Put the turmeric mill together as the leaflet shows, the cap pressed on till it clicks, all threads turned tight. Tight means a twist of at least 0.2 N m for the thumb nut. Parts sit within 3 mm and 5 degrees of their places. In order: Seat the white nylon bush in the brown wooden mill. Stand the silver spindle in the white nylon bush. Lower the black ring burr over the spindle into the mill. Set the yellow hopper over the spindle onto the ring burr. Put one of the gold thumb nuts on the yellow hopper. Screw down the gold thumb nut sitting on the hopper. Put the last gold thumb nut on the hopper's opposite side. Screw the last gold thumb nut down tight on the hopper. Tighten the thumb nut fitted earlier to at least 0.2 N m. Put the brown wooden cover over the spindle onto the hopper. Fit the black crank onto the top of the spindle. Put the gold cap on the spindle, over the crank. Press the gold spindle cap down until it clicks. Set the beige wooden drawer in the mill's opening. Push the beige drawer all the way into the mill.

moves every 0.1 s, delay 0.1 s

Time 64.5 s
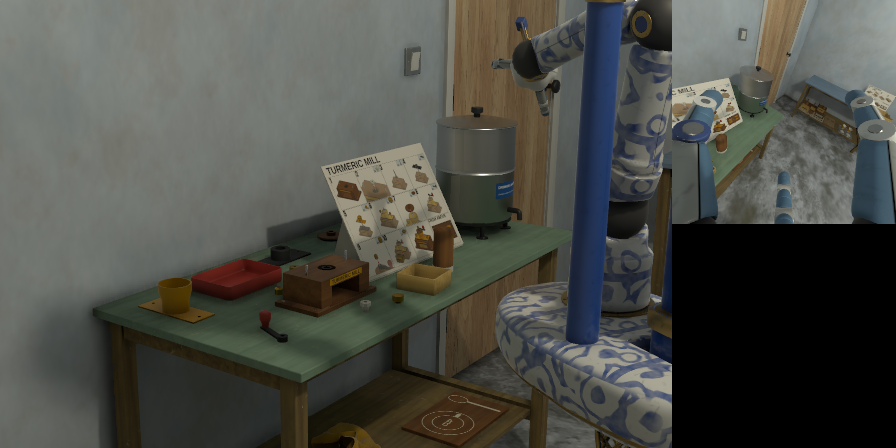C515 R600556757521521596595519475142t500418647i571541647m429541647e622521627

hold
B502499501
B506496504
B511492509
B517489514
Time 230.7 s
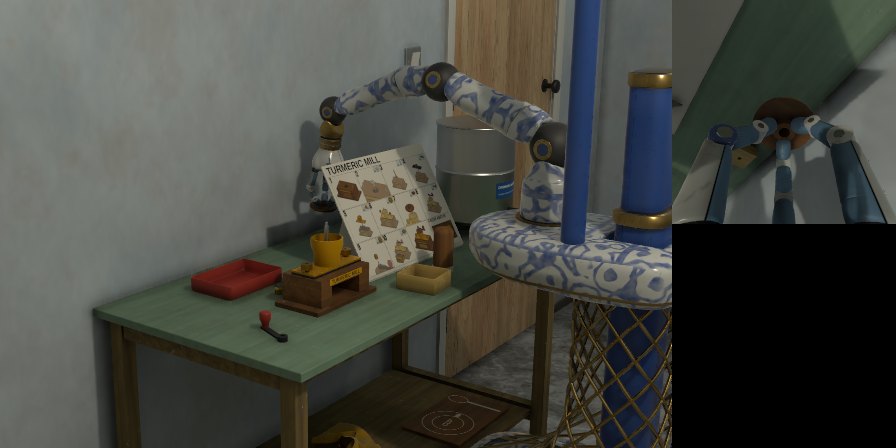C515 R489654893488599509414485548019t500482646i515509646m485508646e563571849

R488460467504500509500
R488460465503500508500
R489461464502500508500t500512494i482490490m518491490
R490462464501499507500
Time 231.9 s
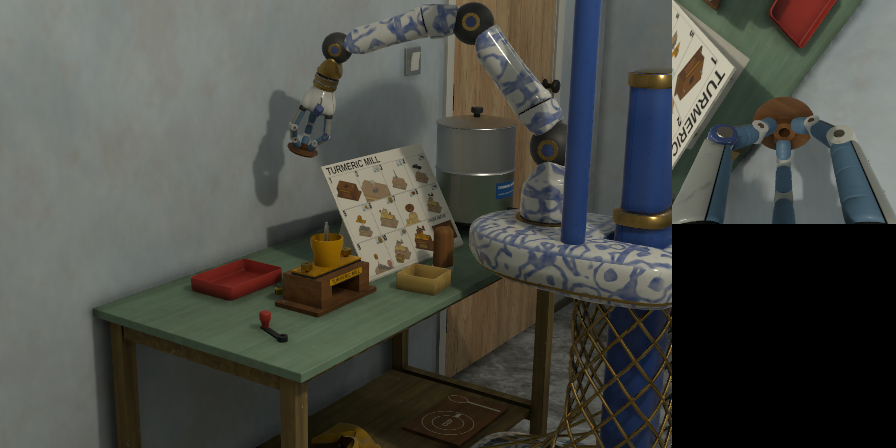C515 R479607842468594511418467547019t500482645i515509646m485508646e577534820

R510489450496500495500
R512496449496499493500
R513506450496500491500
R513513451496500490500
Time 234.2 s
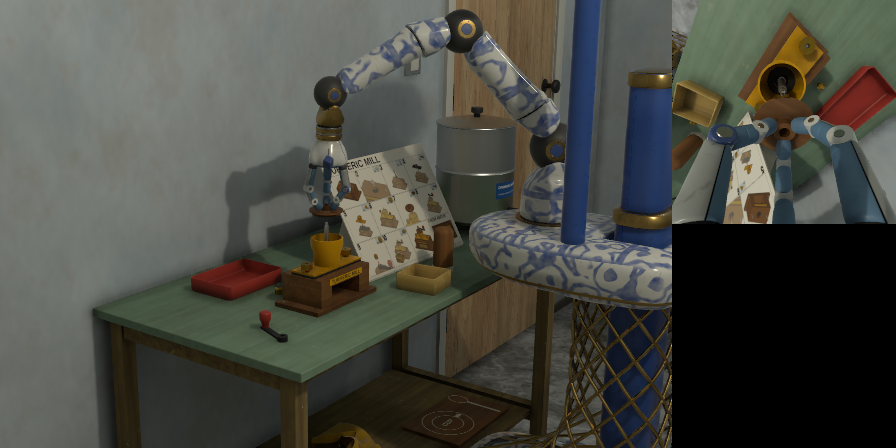C515 R493633786496600502413496549019t500482645i515509646m485508646e568537802

R502506481499500505500
R503508487499500506500
R504509494499500505500
R502509499499500504500
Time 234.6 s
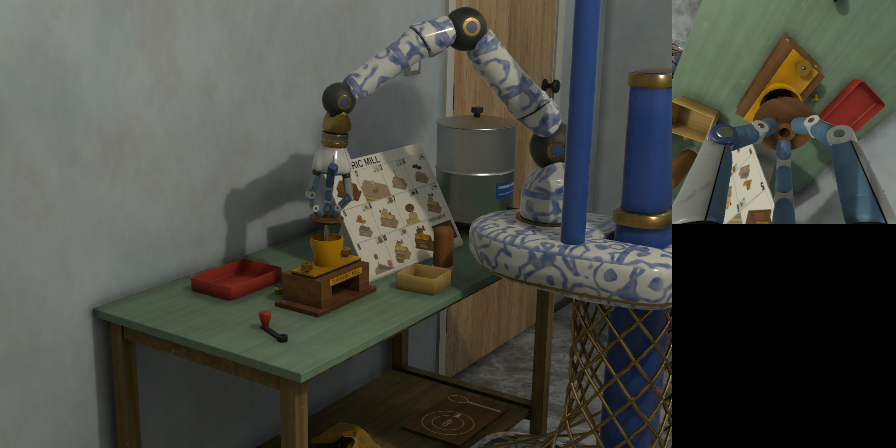C515 R494635778489599500414490549019t500482645i515509646m485508646e570536799

R501507500499500503500
R501506501
R500505501i479489488m520492489
R499505500
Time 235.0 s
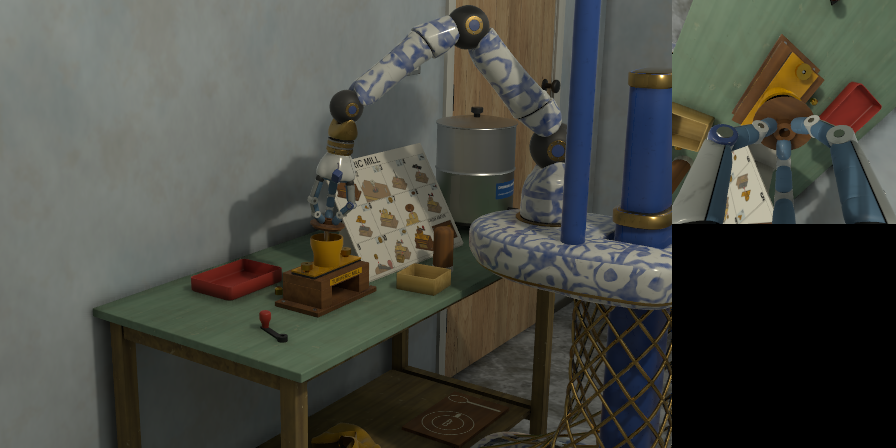C515 R494639777485599499414487550019t500482645i515509646m485508646e570535799

hold
R498500500
R497500500
R497501500
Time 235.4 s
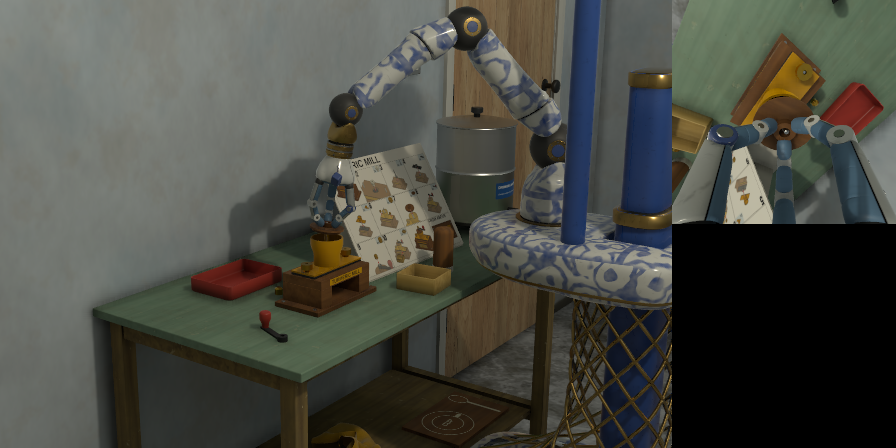C515 R494640777485599499414487550019t500482645i515509646m485509646e569536798

R498501500501500497500
R499502500501500494500
R499503499501500494500
R500503500501500494500
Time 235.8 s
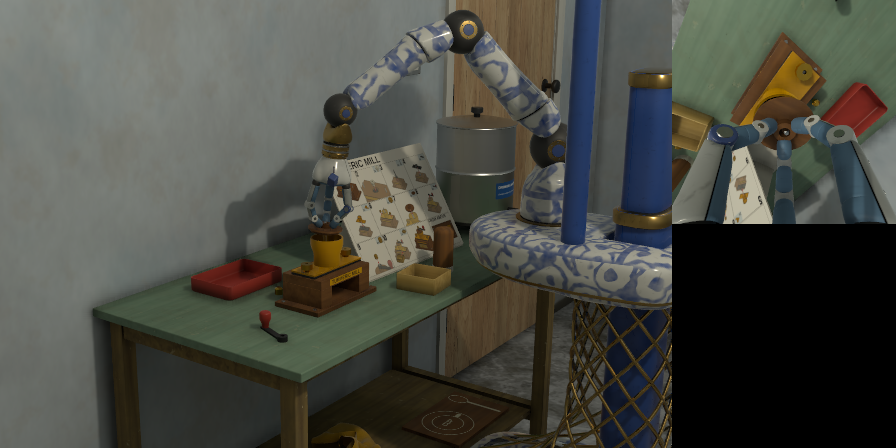C515 R493641777489599500414491549019t500482645i515509646m485509646e567538798

R501504501501500495500e491508503
R501507501
R501506500500500499500
R501505500
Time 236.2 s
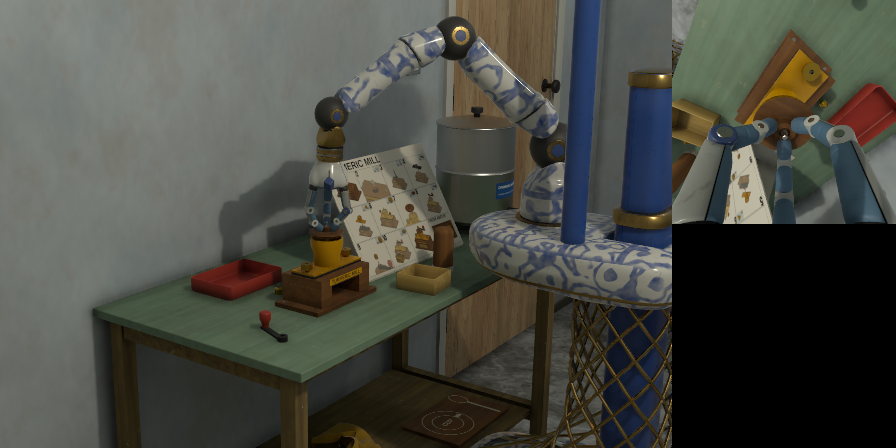C515 R493643778496600501413496549019t500482645i516509646m485509646e563541799

R500505500
R500505500
Rt501513494i478490487m520491489
hold
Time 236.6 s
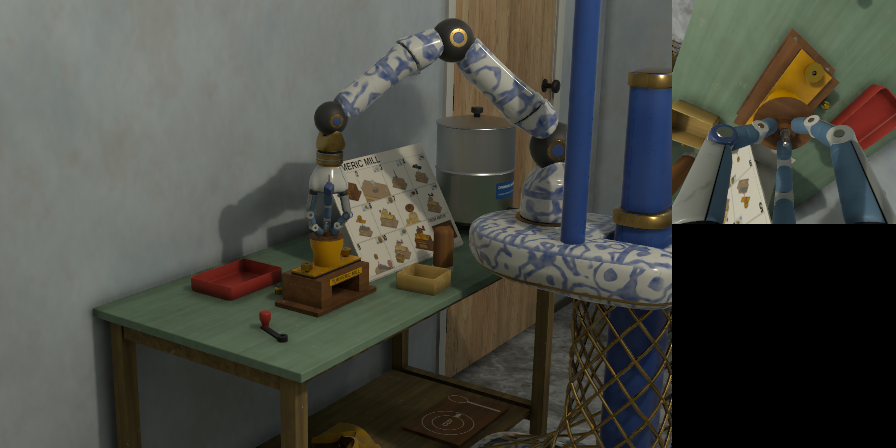C515 R493645777497600501413496549019t500483645i516509646m486509646e562542799

hold
Rt500507497i489495495m511495495
Rt500499500i500499500m501500500
Ri501500500m499500500
Rt500499500i501500500m499501500
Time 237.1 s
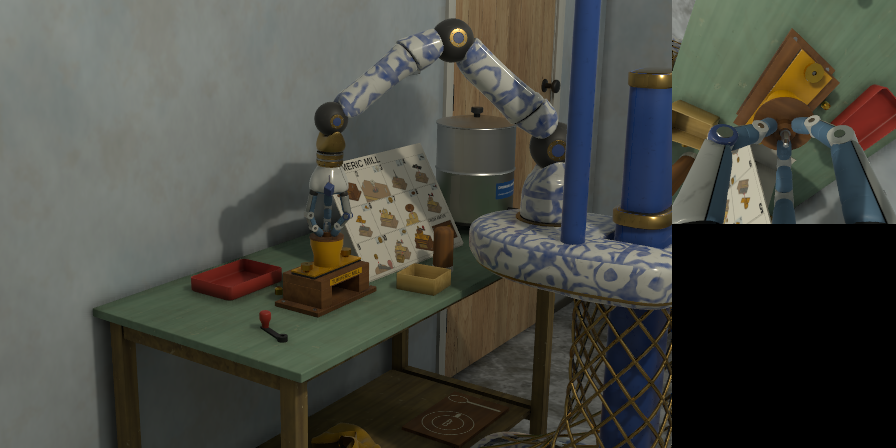C515 R493645777496600501413496549021t500482646i516510647m485509646e562542799

R500501500t500498500i501501500m499501500
Rt500497500i502501500m498501500
Rt500495500i503502500m497502500
Ri504503499m496503499
Rt500496500
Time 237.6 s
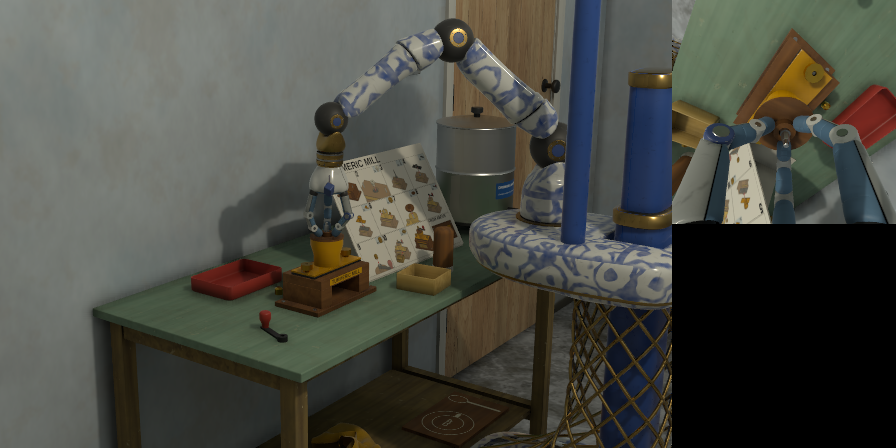C515 R493645777496600501413496549026t500479645i519511646m483510646e562542799

Ri502501500m498501500
Rt500497501i500500501m500500501
hold
Rt500496502i501500501m498501501
Rt500501500i494497498m505497498
Rt500507498i488493495m511493495
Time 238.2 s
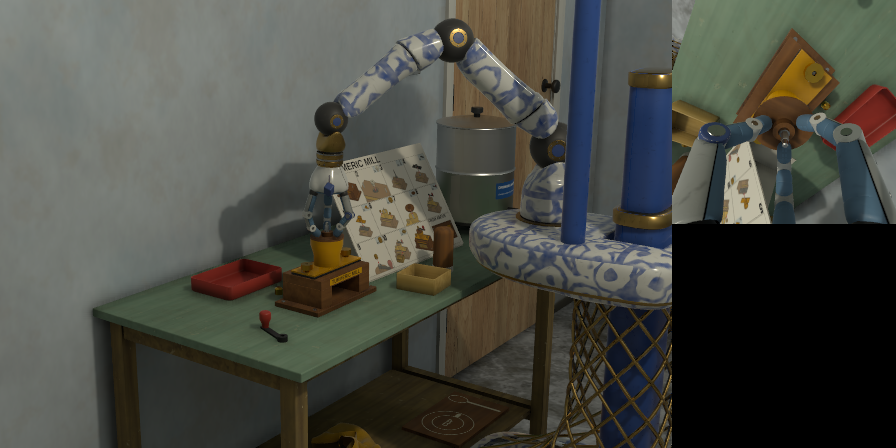C515 R493645777496600501413496549033t500476645i521513647m480512646e562542799

R500496500t500509497i487492494m512493494
R500488500t500496502i506503502m494503502
R500480500i508505503m492505503
R499475499t500493502i508505502m491506503
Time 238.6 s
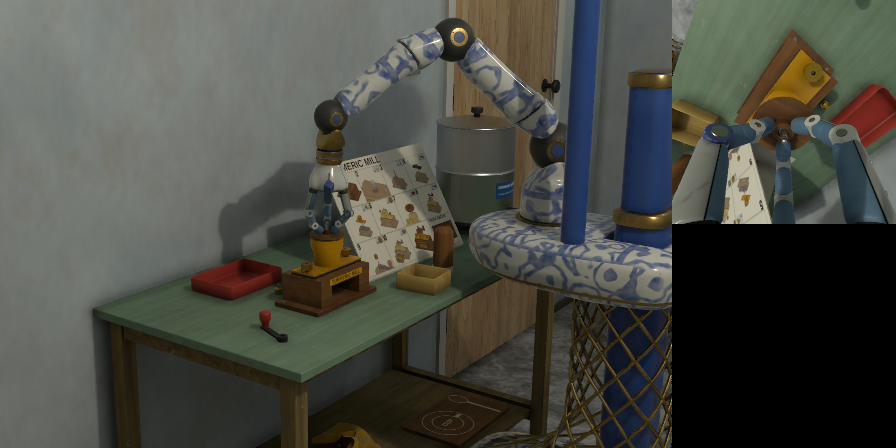C515 R493643777496600501413496549023t500479645i516509645m484509644e563541799

R494476492498500503500t500496501i505503501
R486479481497500508500t500498500m498502500
R480485473496500512500i501501500
R478493468495500515500
